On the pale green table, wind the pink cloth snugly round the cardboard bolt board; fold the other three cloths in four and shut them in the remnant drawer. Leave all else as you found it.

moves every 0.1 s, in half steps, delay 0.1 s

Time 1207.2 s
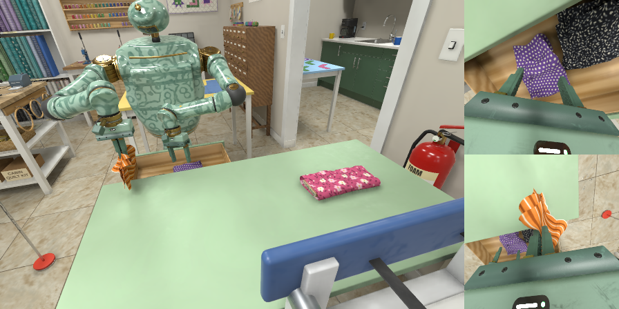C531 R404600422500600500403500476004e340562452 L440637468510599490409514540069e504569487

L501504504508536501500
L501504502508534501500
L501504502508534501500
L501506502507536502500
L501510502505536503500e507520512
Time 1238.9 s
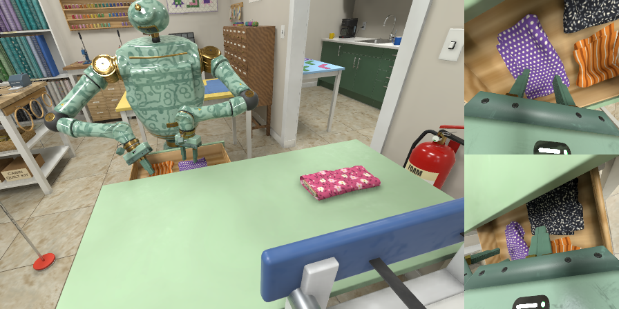C531 R411641453552579468414547479000e311585480 L446643477494600498406495534047e518580501

R491500502 L486504483503464495500
R493500501 L487508485501464494500
L487512485501464494500
R497498500 L489516483501464494500
L490518485501464494500
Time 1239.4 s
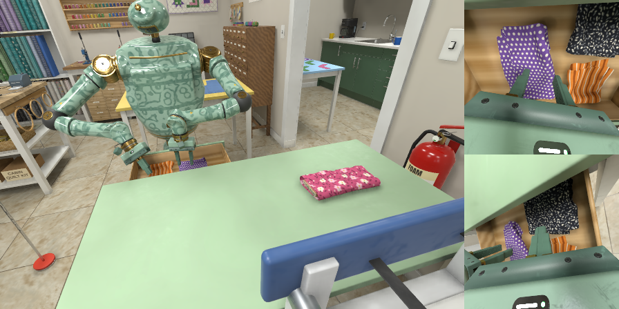C531 R408641454552579468414547479000e309584481 L442644472500600500400500499047e510580495

R498500501 L490518488501468494500
R498500501 L494512492500480497500
hold
hold
hold
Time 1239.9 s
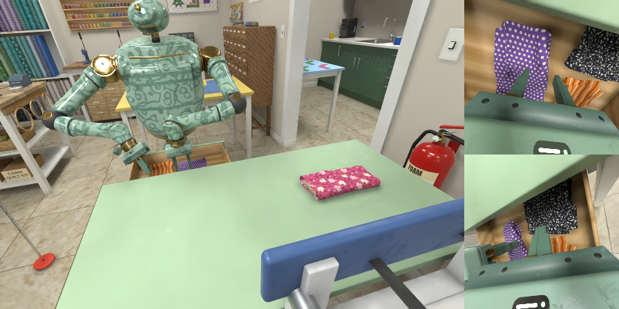C531 R408641454552579468414547479000e309584481 L440648469504600501403504476047e505581493

L498518504
L498536507
L499538506
L499532506
L500526503
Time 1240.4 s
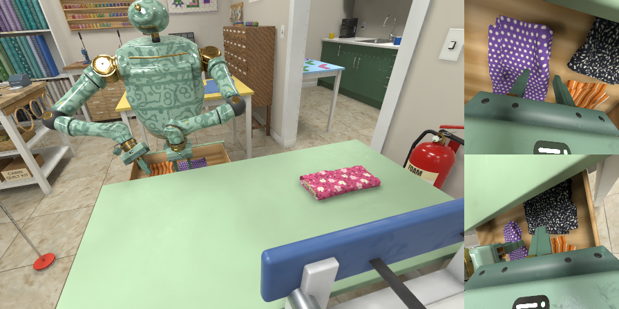C531 R408641454551579468414547479000e309584481 L440654470504600501403504476047e504584495

L500522503
L500518503
L498512501
L500506500
hold
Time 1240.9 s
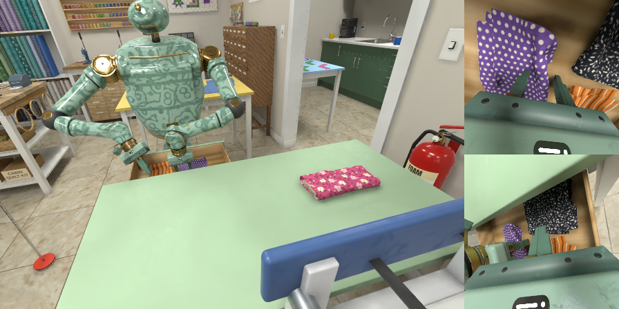C531 R408641454552579468414547479000e309584481 L440660471504600501403504476047e503588497

hold
hold
L506502501502500499484
L510502502500500497500
hold
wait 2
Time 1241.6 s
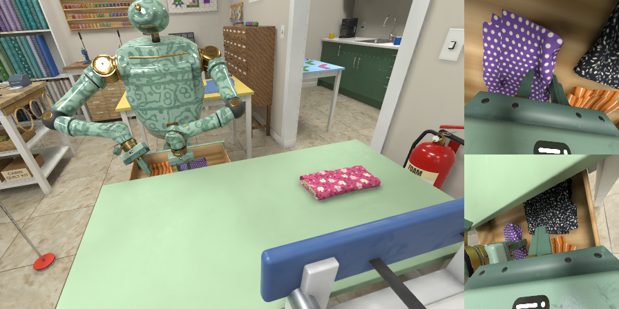C531 R408641454552579468414547479000e309584481 L441660471505600501403505476031e503587497

hold
L507502502502500499490
L511502504502500496490
L508502504500500497494
hold
hold
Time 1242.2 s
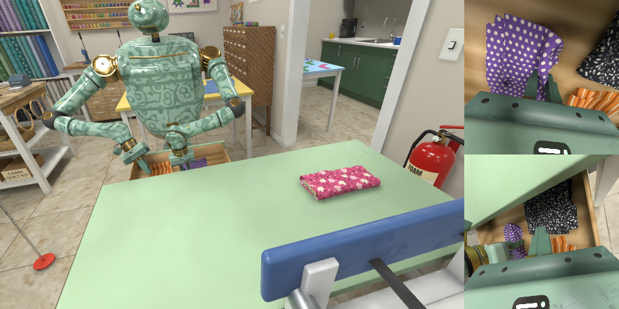C531 R408641454552579468414547479000e309584481 L442660471507600501403507476016e504587497

L504502502502500499494
L505502503502500496500
L505502503500500497496
hold
L501502502500500500497
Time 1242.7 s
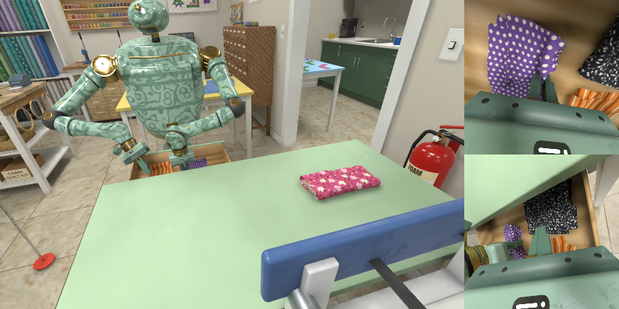C531 R408641454552579468414547479000e309584481 L443660471508600502403508476005e504587497

L501502502
hold
hold
L501486502490500500500e511502507
L503470503480500498500
L504462505476502499500
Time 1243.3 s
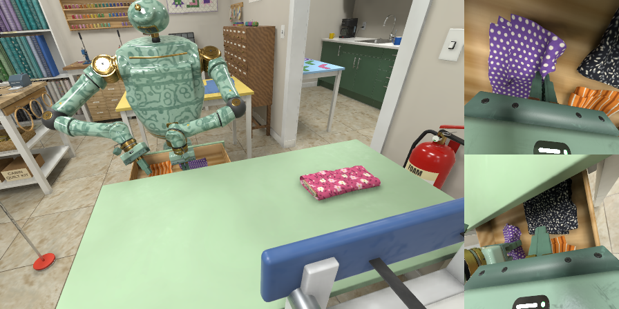C531 R408641454552579468414547479000e309584481 L443658471508600496403507476002e505587497

L503462503476502499500
L504462502477500501500
L504462505477500501500
L505462506479500499500
L505466506480500501500
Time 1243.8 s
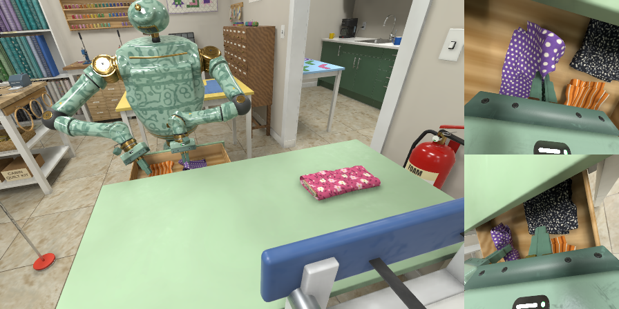C531 R408641454552579468414547479000e309584481 L444647472508596474403502476002e510584498

L504478505487500500500
hold
L500500500
hold
hold
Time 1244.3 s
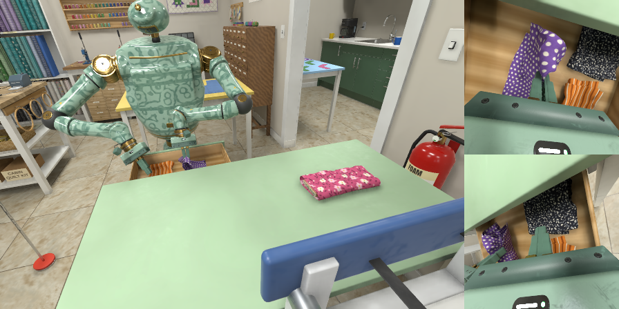C531 R408641454552579468414547479000e309584481 L445644473508594467403500476002e512583499

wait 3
R487476503504498505540
R471454503510494510540
R463448502515492511540
R460450502513492513520
R452452501513494515500 L500502497503500497500
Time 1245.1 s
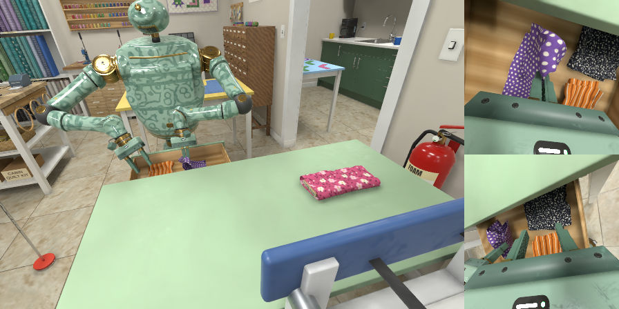C531 R403633454548584475412543479058e305576479 L445644473508594467403500476002e512583499

R443454498514494517500 L504506492508500494500
R438456497514494517500 L506510485509500492500
R432458496514494520500 L507514481508500491500
R431464495514494520500 L509518480508500491500
R432468494512494518500 L507520481511500491500
